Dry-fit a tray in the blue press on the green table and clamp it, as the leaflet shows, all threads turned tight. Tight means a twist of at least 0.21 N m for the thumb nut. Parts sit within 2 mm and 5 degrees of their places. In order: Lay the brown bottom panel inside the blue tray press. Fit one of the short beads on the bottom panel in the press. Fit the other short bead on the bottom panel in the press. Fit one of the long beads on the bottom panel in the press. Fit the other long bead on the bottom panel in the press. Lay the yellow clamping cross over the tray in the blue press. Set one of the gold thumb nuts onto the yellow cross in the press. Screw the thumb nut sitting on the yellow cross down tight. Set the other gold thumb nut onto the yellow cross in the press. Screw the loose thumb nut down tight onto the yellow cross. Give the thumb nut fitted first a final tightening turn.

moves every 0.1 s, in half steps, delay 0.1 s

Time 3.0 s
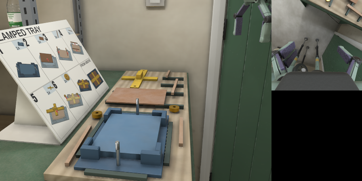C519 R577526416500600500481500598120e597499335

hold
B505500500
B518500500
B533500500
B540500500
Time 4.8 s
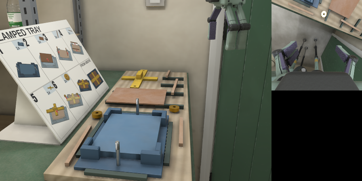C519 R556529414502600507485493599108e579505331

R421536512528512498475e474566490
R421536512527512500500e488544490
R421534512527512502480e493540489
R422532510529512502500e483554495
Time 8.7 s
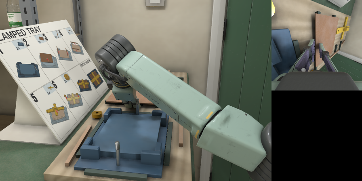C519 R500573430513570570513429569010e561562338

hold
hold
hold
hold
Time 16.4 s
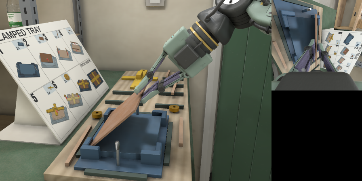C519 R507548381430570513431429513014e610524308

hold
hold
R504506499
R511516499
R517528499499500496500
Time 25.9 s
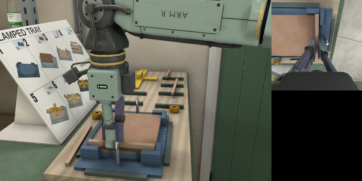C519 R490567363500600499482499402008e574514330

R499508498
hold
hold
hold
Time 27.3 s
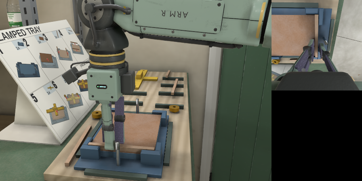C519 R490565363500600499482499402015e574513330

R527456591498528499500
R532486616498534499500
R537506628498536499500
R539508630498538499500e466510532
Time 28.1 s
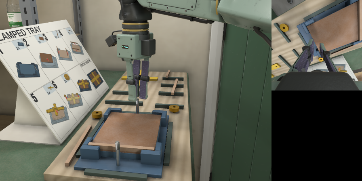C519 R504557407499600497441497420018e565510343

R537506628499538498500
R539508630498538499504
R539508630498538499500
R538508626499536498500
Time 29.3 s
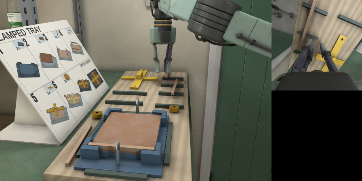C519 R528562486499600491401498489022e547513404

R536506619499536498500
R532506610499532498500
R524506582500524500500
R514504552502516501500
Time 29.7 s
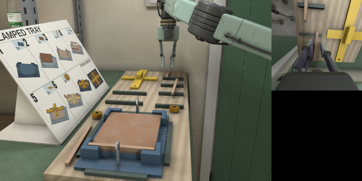C519 R536563511499599489401500514022e554516430

R504502522
hold
R498500499
hold
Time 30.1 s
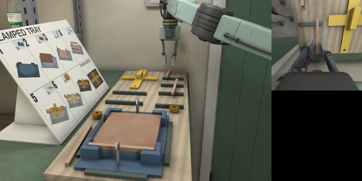C519 R538564517498599489402500521022e557518436

hold
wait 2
R500510500
R498522501
R498536501
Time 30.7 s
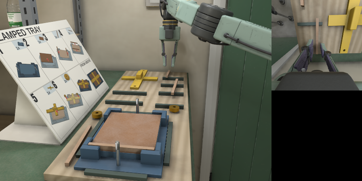C519 R538565518498599490402500521022e556518436

R498540499
R499532498
R498518499
R500508500
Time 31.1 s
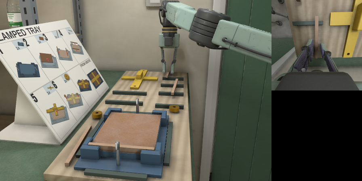C519 R538572518498599490402500521022e555521435

hold
hold
R500500500500500500478
hold
hold
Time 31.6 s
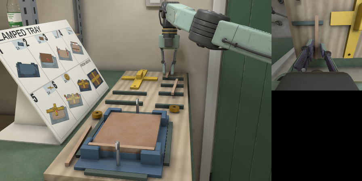C519 R538573518498599490402500521018e555522435

hold
hold
hold
hold
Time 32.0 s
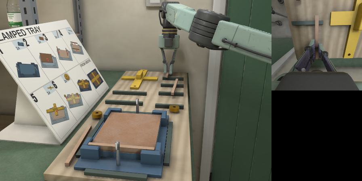C519 R538573518498599490402500521009e555522435

hold
hold
hold
R500488494500502500500
R497476482500508500500
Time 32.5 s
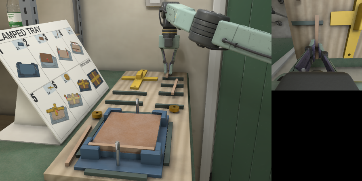C519 R538573518498599490402500521008e555522435

R486470450501520498500
R476474418501532496500
R469474393502540494500
R468472382502544494500
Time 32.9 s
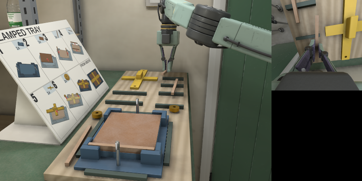C519 R534567506497600491407501537008e551518425

R467472378502548494500
R466472375500548494500
R466472375500548494500
R466472375501548496500
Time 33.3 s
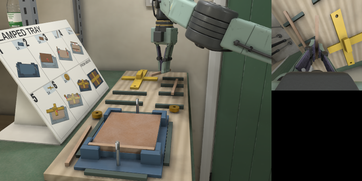C519 R527561478498600494427503568008e546516394

R466472375501548496500
R466472375501548496500
R467474380501548496500
R466474375501548496500e531488401
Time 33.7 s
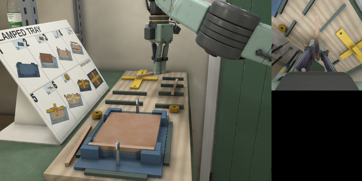C519 R520556455498600496451503587008e547516377

R467474380501546496500e537484411
R468470376501548498500e538494413
R469474380501548498500e544488421
R466476375501548498500e545490426
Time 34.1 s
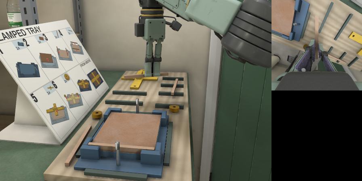C519 R513550430499600498483502598008e553515357

R467488380501546498500e538506434
R468506388502542499500e541504439
R479546423502530499500e531514451
R490576462500516500500e517530463
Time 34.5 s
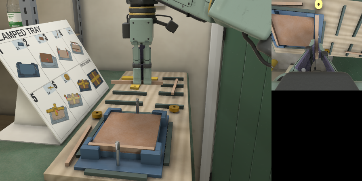C519 R506549407500600500513500599008e562515343

R495578488
R499554498
R500522500
hold
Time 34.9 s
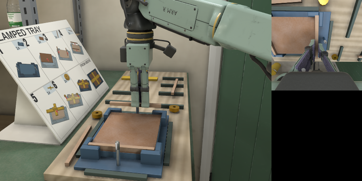C519 R506563404500600500518500598008e564520338

R500500500
hold
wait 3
R502508501
R502516501500502500500
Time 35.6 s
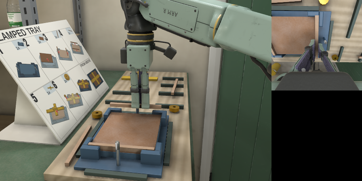C519 R506563404500600500518500598008e564521337

R502518501
R502516501
R501512502
R499510502
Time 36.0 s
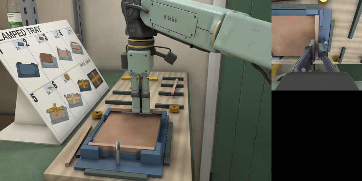C519 R506566404500600500518500598008e564523337

R499506502
R499504502
hold
hold
hold
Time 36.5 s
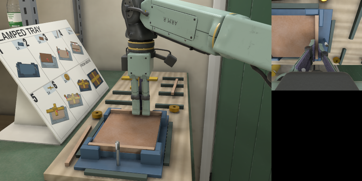C519 R506568404500600500518500598008e564523337

R501502502501500498510
R501502502501500498507
hold
hold
hold
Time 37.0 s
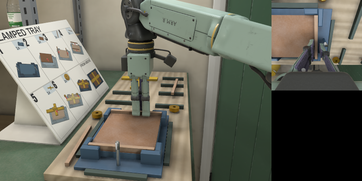C519 R506568404500600500518500598015e564523337

hold
R501482498
R500462500
R502430507499496502500
R508414521500488500500
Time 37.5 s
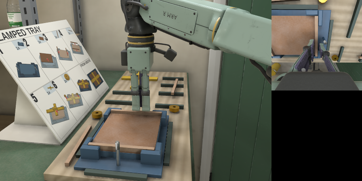C519 R506561405500600500517500598015e564520338

R529440559500462500500
R546484597500436500500
R555516618500424500500
R556520621500422500500
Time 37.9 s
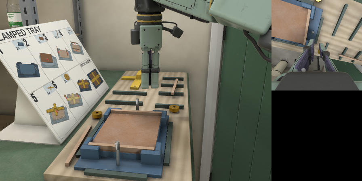C519 R513553419500600500486500599015e562513344

R558520621500422500500e468482566
R559520624501420498500e462498572
R558522621502420499500e456514579
R557522619502422501500e463508583
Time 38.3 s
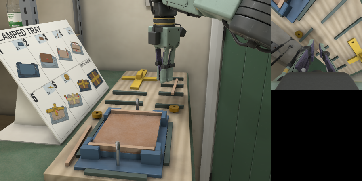C519 R527558446500600499430501571015e554510362

R555520616502426501500e464514587
R550518605502432501500e473508584
R536514577502448501500
R523508549502466501500
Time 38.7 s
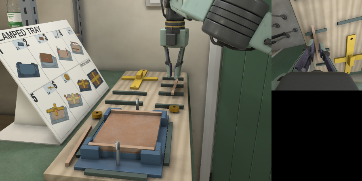C519 R536562466500600499407500536015e549511375

R512502522502484499500
R504502507501494498500
hold
R498500499
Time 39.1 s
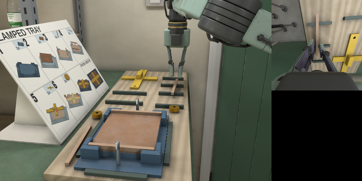C519 R539562470500600500403500525015e549510381

hold
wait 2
R499510498499500502507
R499522498
R499536498
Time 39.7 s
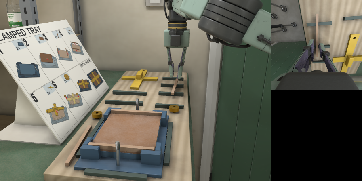C519 R538563470500600499403500525018e549510381

R498540499502502501500
R500534500
R500520500
R500508500
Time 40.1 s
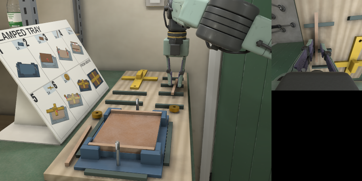C519 R538571470499600500403499526022e547513380

R500502500
hold
R500500500500500500478
hold
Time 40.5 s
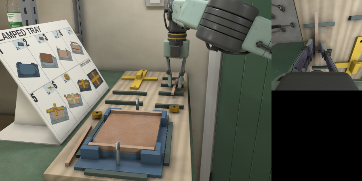C519 R538571470499600500403499526022e547514380

hold
hold
hold
hold
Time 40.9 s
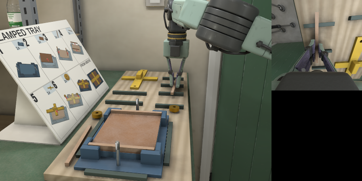C519 R538571470499600500403499526009e547514380

hold
hold
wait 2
R501486498
R497474489
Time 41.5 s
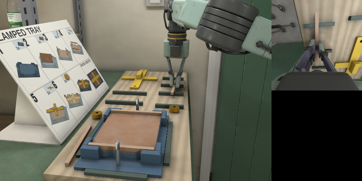C519 R538571470499600500403499526008e547514380

R490468457500498500500
R479476423502498499500
R471482393502496499500
R468488382502496499500
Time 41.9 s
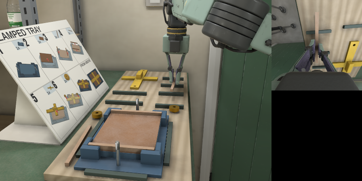C519 R536566462499600501403499525008e550512372

R466488375
R467488378502498499500
R469490374502496499500
R468490376
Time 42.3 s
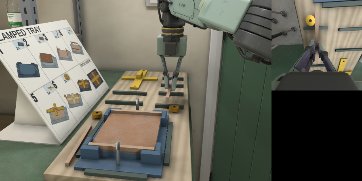C519 R529563437500600503403499523008e558514350

R468490376501496498500
R467488378
R466488375502496499500
R467490380
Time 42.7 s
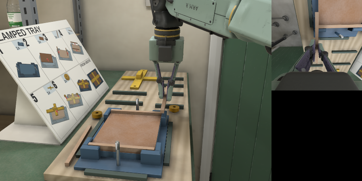C519 R522561411501600505402499520008e569518333

R469492387502498501500
R473496400500498500500
R483510432500498500500
R491522468
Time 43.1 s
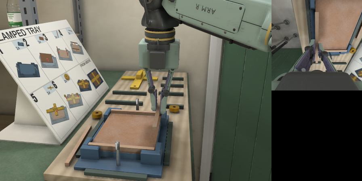C519 R515559388501600508402499519008e578522323

R497520491
hold
hold
hold
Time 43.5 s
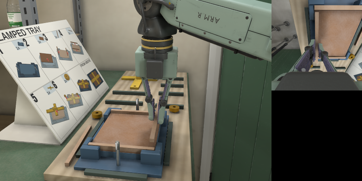C519 R514562384501600507402499518008e580524322

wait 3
R502508501
R502516499501498498500
R501516496
R499512496
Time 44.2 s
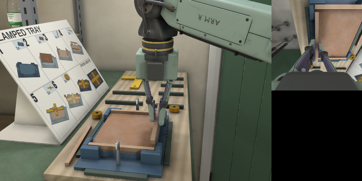C519 R514564384501600507402500518008e580524321

R500508494
R500504494
R499504496498500501500
R500506500493500502500
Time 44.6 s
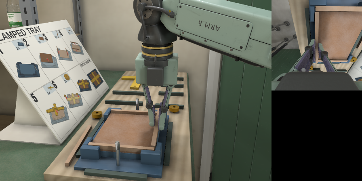C519 R514566383501600508402500517008e580525321

R500508500489500501500
R501508502489500501500
R501506502
R501504502498500501500
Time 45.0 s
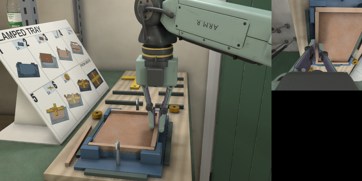C519 R514567383500600501402500517008e579524322

hold
R502502501
hold
hold
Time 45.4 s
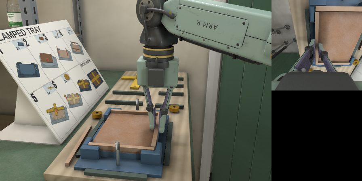C519 R515568383500600500402500518008e579524322

R500500500500500500510
R500500500500500500507
hold
hold
